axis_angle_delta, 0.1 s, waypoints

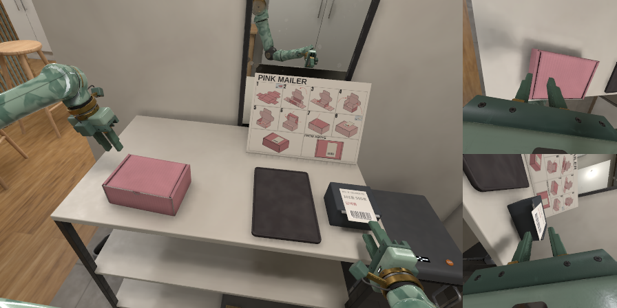R 495 -605 92, 98 0 -19, 19 -1 98, 33. L 633 106 151, 12 -24 -96, -12 -97 23, 30. Base. Camera 110 -288 597, 78 7 -63, 13 -99 5

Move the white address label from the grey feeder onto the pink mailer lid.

right position: 0.6 0.1 -1.0; rotation: -0.18 0.98 -0.06 1.9
left position: 0.0 0.0 0.1; rotation: -0.92 -0.30 -0.24 0.2
base: 0.0 0.0 0.0
